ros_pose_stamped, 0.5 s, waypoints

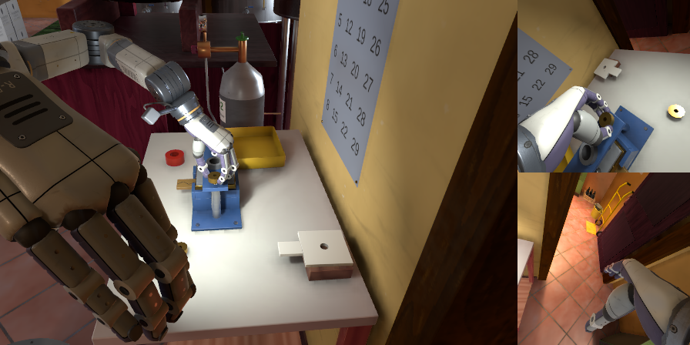R 624 -35 399, 0 0 -100, 100 0 0, 96, tips 15 -12 123, 21 106 124, 4 106 125, -13 107 122, -28 104 102. L 445 435 129, 0 0 -100, -100 -6 0, 22, tips 14 -28 124, 24 -65 125, 5 -66 125, -10 -43 56, -22 -42 51. Base. Camera 785 -161 598, -30 77 -56, 92 38 3
right_pose: {position: {x: 0.6238, y: -0.0354, z: 0.3988}, orientation: {x: -0.707, y: -0.707, z: 0.000, w: 0.000}}
right_gripper: {position: 0.0960}
right_thumb: {thumb_x: 0.0150, thumb_y: -0.0120, thumb_z: 0.1231}
right_index: {index_x: 0.0211, index_y: 0.1056, index_z: 0.1242}
right_middle: {middle_x: 0.0040, middle_y: 0.1063, middle_z: 0.1253}
right_ring: {ring_x: -0.0125, ring_y: 0.1067, ring_z: 0.1216}
right_little: {little_x: -0.0281, little_y: 0.1044, little_z: 0.1022}
left_pose: {position: {x: 0.4453, y: 0.4351, z: 0.1288}, orientation: {x: 0.729, y: -0.685, z: -0.001, w: 0.002}}
left_gripper: {position: 0.0223}
left_thumb: {thumb_x: 0.0140, thumb_y: -0.0281, thumb_z: 0.1237}
left_index: {index_x: 0.0237, index_y: -0.0650, index_z: 0.1254}
left_middle: {middle_x: 0.0051, middle_y: -0.0659, middle_z: 0.1254}
left_ring: {ring_x: -0.0100, ring_y: -0.0426, ring_z: 0.0557}
left_little: {little_x: -0.0218, little_y: -0.0417, little_z: 0.0506}
base: {forward: 0.0000, left: 0.0000, turn_left: 0.000}

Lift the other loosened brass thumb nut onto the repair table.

right_pose: {position: {x: 0.6238, y: -0.0352, z: 0.3986}, orientation: {x: -0.707, y: -0.707, z: 0.000, w: 0.000}}
left_pose: {position: {x: 0.4461, y: 0.4358, z: 0.1290}, orientation: {x: 0.975, y: -0.220, z: 0.000, w: -0.001}}
left_gripper: {position: 0.0070}
left_thumb: {thumb_x: 0.0170, thumb_y: -0.0493, thumb_z: 0.1168}
left_index: {index_x: 0.0218, index_y: -0.0529, index_z: 0.1214}
left_middle: {middle_x: 0.0054, middle_y: -0.0535, middle_z: 0.1204}
left_ring: {ring_x: -0.0101, ring_y: -0.0426, ring_z: 0.0556}
left_little: {little_x: -0.0213, little_y: -0.0415, little_z: 0.0509}
